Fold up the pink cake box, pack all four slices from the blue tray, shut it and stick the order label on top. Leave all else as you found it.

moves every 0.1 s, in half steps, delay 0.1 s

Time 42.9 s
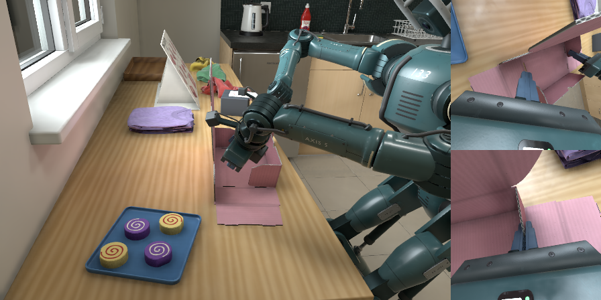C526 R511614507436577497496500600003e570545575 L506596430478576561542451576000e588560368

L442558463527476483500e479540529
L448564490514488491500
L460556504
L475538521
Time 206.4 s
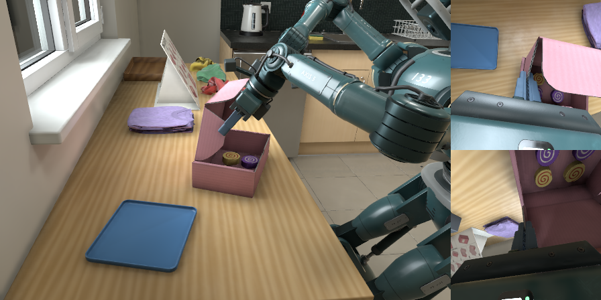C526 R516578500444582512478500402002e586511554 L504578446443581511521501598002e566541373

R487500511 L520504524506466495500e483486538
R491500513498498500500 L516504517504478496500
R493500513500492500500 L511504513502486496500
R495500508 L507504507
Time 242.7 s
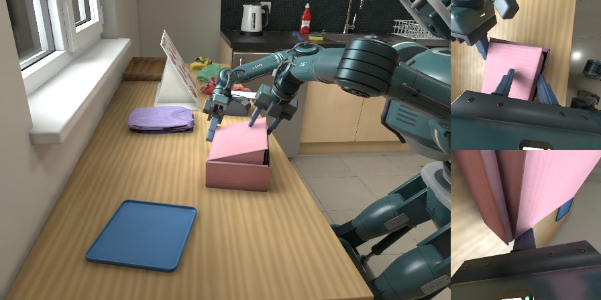C526 R494607494478568430513431429000e573554561 L530594489475591532596528493047e560531399

L502504500497500466500
hold
hold
L502508500499500486500
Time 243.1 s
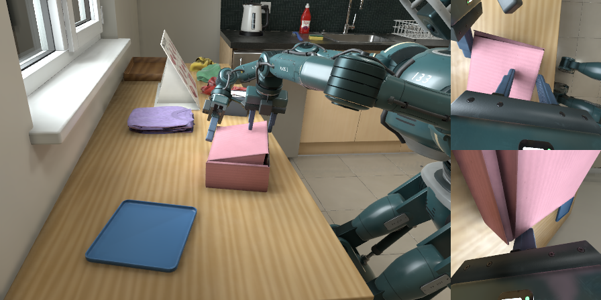C526 R494607494478568430513431429000e573554561 L530594489494595531599509493045e558535401

L504514500500500474500
L502520500500500472500e492526519
L502520500498500476500
L500518500499500484500
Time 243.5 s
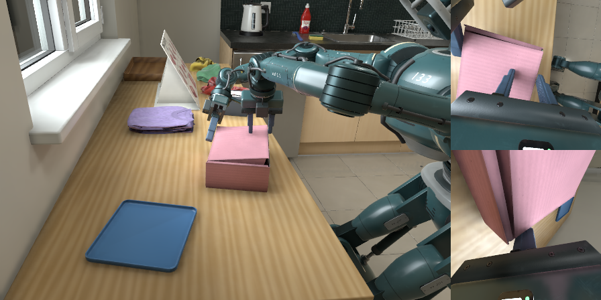C526 R494607494478568430513431428000e573554561 L531596489508595531600494493045e557539403

L500514500499500492500
L500514502
L500512500
L500508500
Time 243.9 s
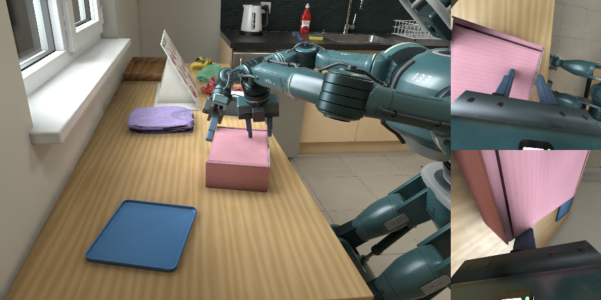C526 R494607494478568430513431429000e573554561 L531599489515594530599487493044e556542405

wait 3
L500508500
hold
L500510500
hold
hold
R495478516506504499530 L500492500500500498460
R491452535514506499500e502452502 L502468496500500498460
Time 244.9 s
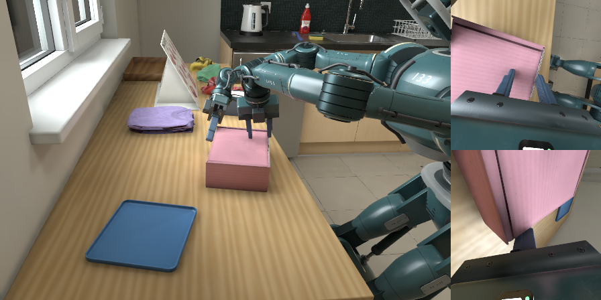C526 R494607494478568430513431429000e573554561 L531600489514594530599487493044e556542405

R490440543516506499500e506442499 L512430471500500498460
R491444539516506499500 L519412444500500500466
R503462530512508501500 L507438437506494503500
R516478525508508505500 L487476439513484507500e521490420
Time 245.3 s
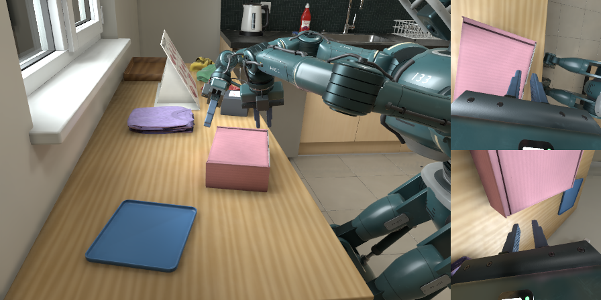C526 R492596502476576439509439421030e575543561 L533587482515594530599486493015e558536398

R533478533511512509500 L468492429519476510500e530504403
R546466546515516511500 L458492411525470514500e544514384
R559456553517518515500 L457492399529468514500e554528381
R563454559519518514500e579438553 L457492401527468514500e561530392
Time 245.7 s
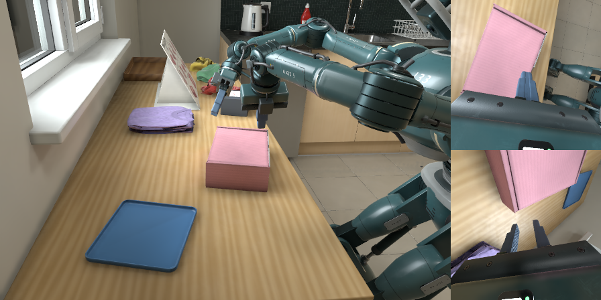C526 R500588511464579451504448414030e588529573 L526583464499588547599495511000e568538371

R561456559517518513500e579462553 L463492419521472512500e553524419
R557460555515518513500e571488550 L473494442517480509500e539518444
R542468543513514509500e552504540 L485498469508490505500
R526478526508508505500e530510525
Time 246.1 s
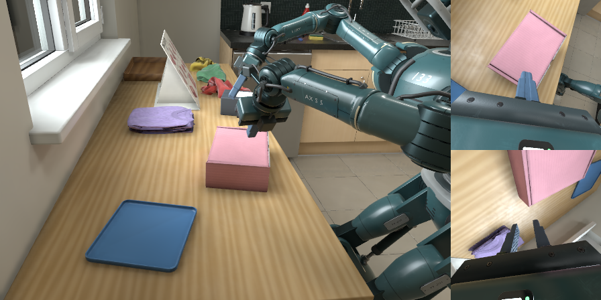C526 R512580522451580465497458409030e601524582 L519582449483579558596500528000e577542359

R511490513e513508513
R502498504502500500500
R500502500
hold
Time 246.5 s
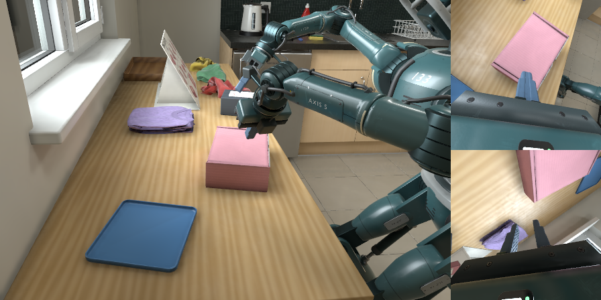C526 R515577526447580470495462408030e605525586 L519582448482579559596500529000e577542358

L500500500
hold
E491495
E469481
E441463
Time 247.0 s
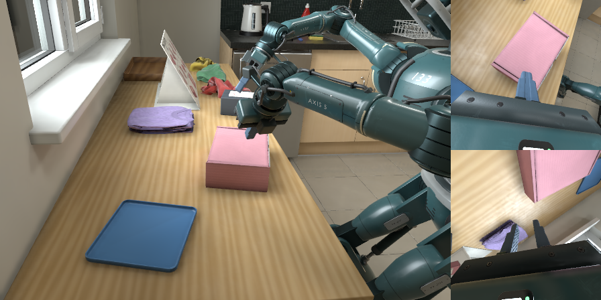C526 R515577526448580470495462408030e605525586 L519582448482579559596500529000e577542358

E422452
E424453
E447468
hold
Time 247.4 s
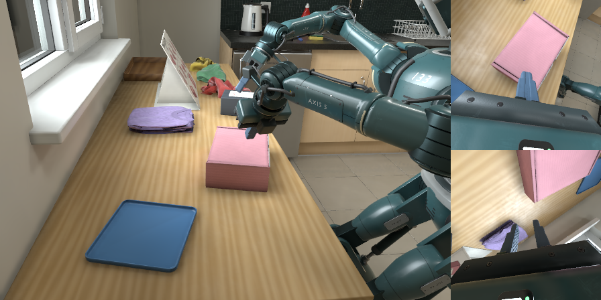C526 R515577526448580470495462408030e605525586 L519582448482579559596500529000e577542358

hold
hold
hold
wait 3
R502500499498500501500
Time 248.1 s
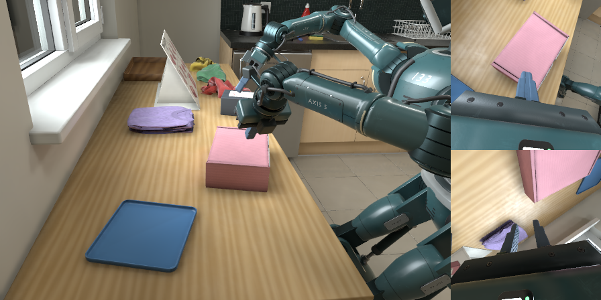C526 R515577526448580470495462408030e605525586 L519582448482579559596500529000e577542358

R505504497493500499500
R511508495484498499500
R514510493476498501500
R519510493469498500500
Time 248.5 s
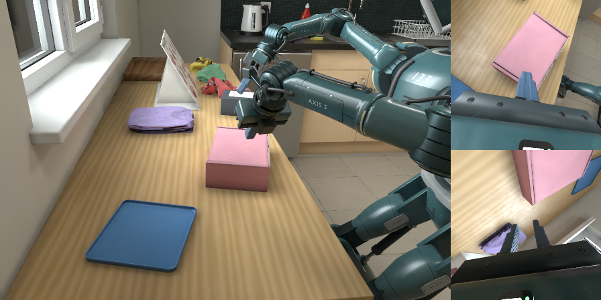C526 R517578525448576461496452412030e607529589 L519582448482579559596500529000e577542358

R521508494461498502500
R522504500456502507500e545550535
R523496511453508508500e557552536
R522490525449514510500e567558535
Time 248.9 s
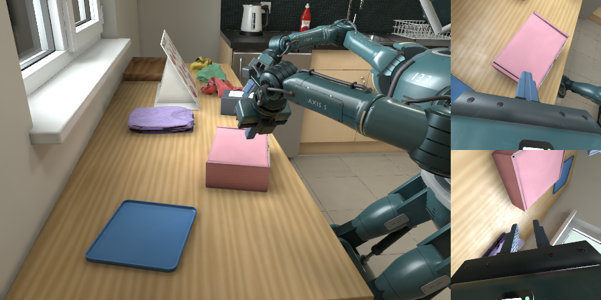C526 R522579525444558440497427432030e617540597 L519582448482579559596500529000e577542358

R521486541448522513500
R519484560452530516500
R520484579456536516500
R523490598460544514500
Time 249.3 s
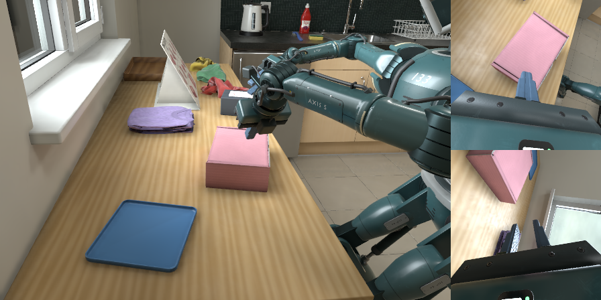C526 R526575535429531437495408461030e630550601 L519582448482579559596500529000e577542358

R530496611465550511500
R536502619472552507500
R543510620478552505500
R550518616485552501500e591512480
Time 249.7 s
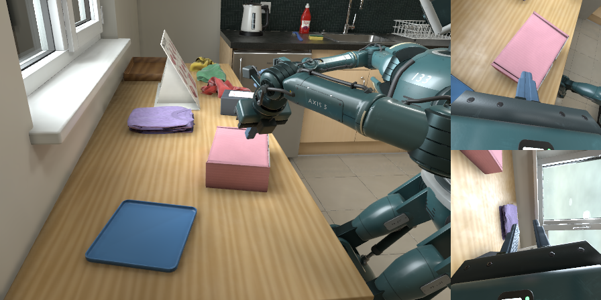C526 R534576563406511468492401489030e658560601 L519582448482579559596500529000e577542358

R555522609489548497500e580504477
R560526604492546493500e577500474
R557524585495540494500
R549518565497532495500
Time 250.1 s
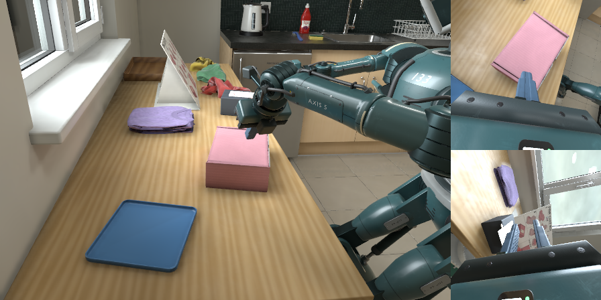C526 R546581585401514500486401499030e674560596 L519582448482579559596500529000e577543358

R540516547497524495500
R524510530498516496500e520494490
R512504514501508497500e511500495
hold
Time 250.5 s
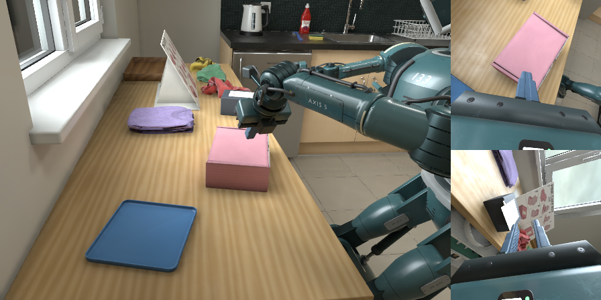C526 R552583592402517513483401502030e679559593 L519582448482579559596500529000e577542358

hold
hold
R496516500
R492534502497500499500
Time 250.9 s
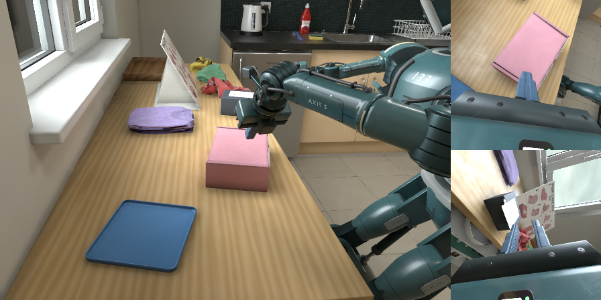C526 R552584592402517513483401502030e679560593 L519582448482579559596500529000e577542358

R484554504
R479568502
R480560501
R486542498
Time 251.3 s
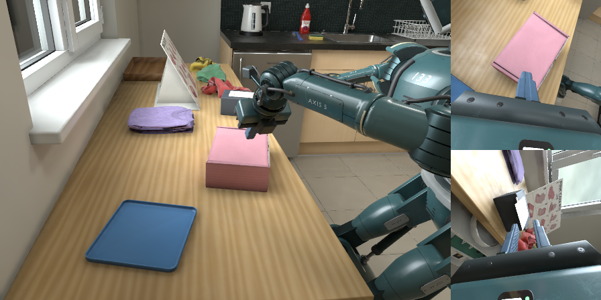C526 R548597593402517513483402503030e674569594 L519582448482579559596500529000e577542358

R495522498
hold
hold
hold
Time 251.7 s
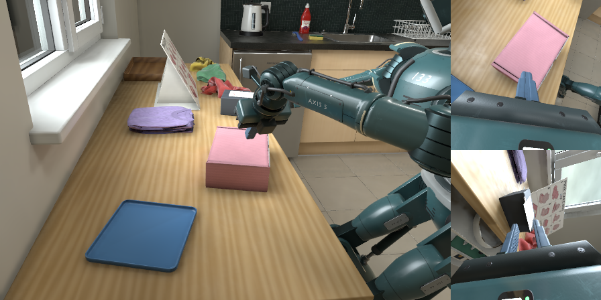C526 R547599593402517513483402503030e673571595 L519582448482579559596500529000e577542358

R486502503
R471504504
R460504505
R458502506e450480521
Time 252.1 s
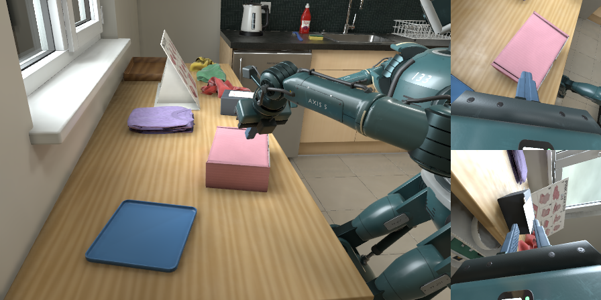C526 R542600594402518513483402503030e667570597 L519582448482579559596500529000e577542358

R461500507e452472520
R466500504e458478515
R481500503e475486508
R494500501e490494503
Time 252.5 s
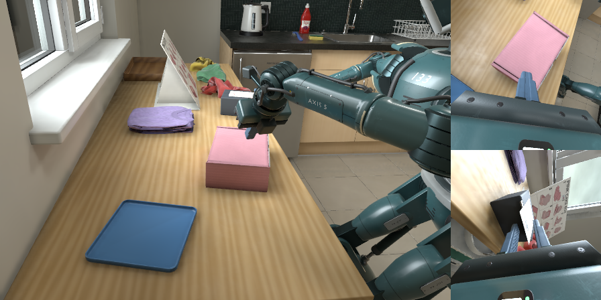C526 R535600594402518513483402503030e659566600 L519582448482579559596500529000e577542358

Re498496501
hold
hold
hold
hold
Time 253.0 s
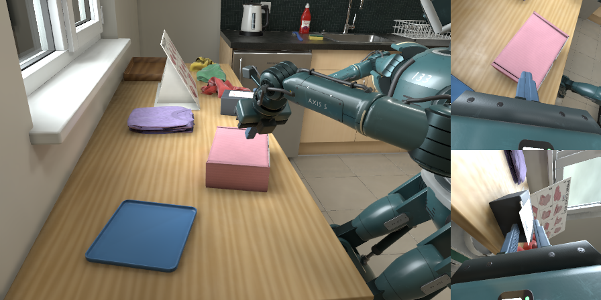C526 R535600594402518513483402503030e658565600 L519582448482579559596500529000e577542358

hold
R502502499
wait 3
R500500500500498500470
hold
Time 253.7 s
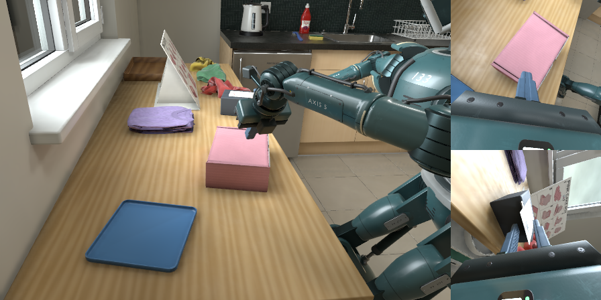C526 R535600594402518512483402503025e659565600 L519582448482579559596500529000e577542358

R500500500500500500500
hold
hold
hold
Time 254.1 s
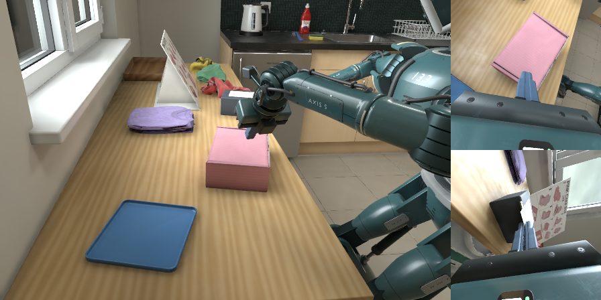C526 R535599594402517513483401503001e659565600 L519582447482579559596500529000e577542358

R500510500
hold
hold
hold
R506504499
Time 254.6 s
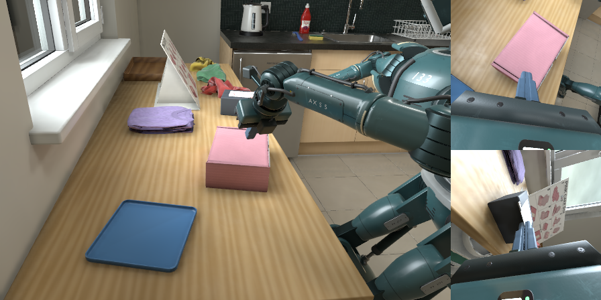C526 R535599594402516513484401503000e659566600 L519582447482579559596500529000e577542358

R515494499
R525478496e529488494
R529460496e537484493
R521452498
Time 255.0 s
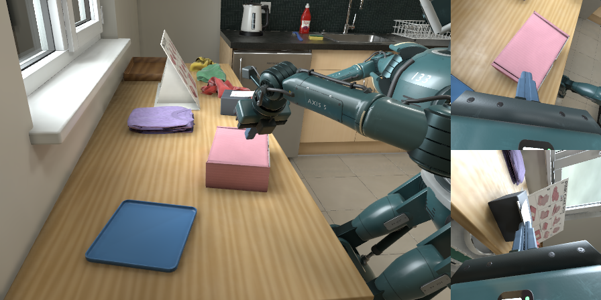C526 R539596594402517512483402503000e664564599 L519582448482579559596500529000e577542358

R518448500
R516450496
R513458498
R505472493
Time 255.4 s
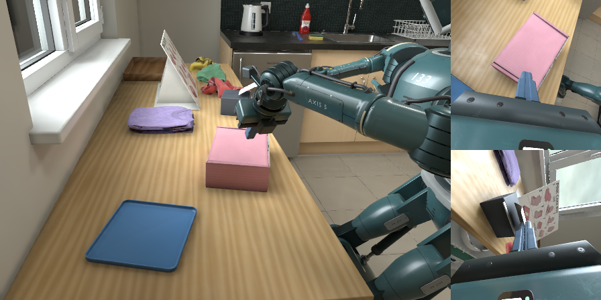C526 R542586593402518512482402503000e669560598 L519582448482579559596500529000e577542358

R494488479
R478498453
R464502424
R456502406
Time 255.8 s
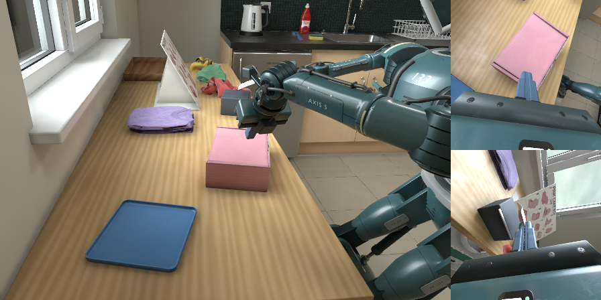C526 R541583588402518512482402503000e667558599 L519582448482579559596500529000e577542358

R453502398501498502500
R452502397
R453502394
R452502392e364490493
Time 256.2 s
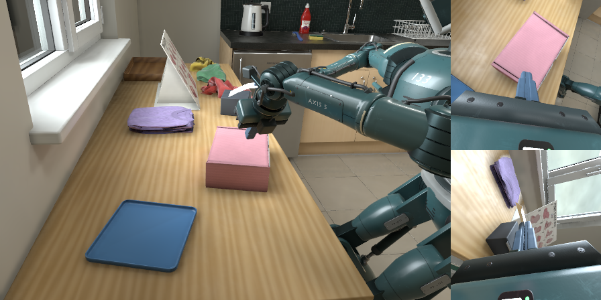C526 R530583564402517511483402502000e638558602 L519582448482579559596500529000e577542358

R453502394e361488479
R460502395500498500500e371492467
R474504392e381498455
R488500389e387500445
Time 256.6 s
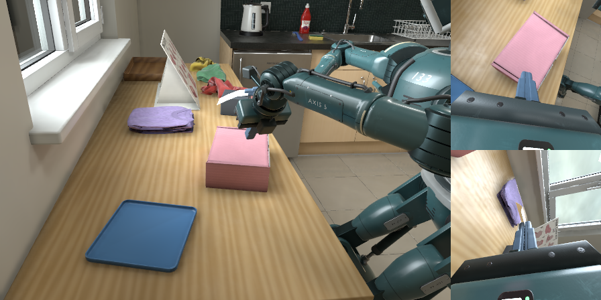C526 R522584543402518511483402502000e616556598 L519582448482579559596500529000e577542358

R503502386500498500500e394502437
R513502385e400508427 L497502504
R519502387e405516416 L489506510
R520502384498498501500e411516404 L479514520
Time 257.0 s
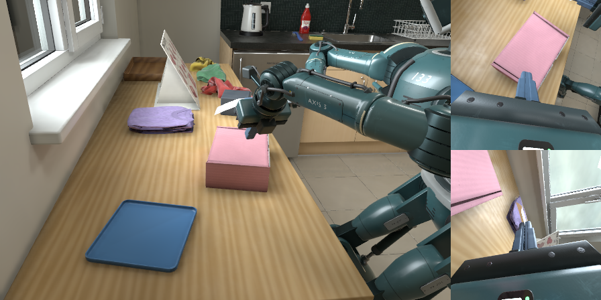C526 R522584519402518510482402502000e592557584 L519582448482579559596500529000e577542358

R518504385e420516400 L464522532
R517504388e430520394 L456526538
R517502393e442516390 L456526541
R517500410500498500500 L462522535
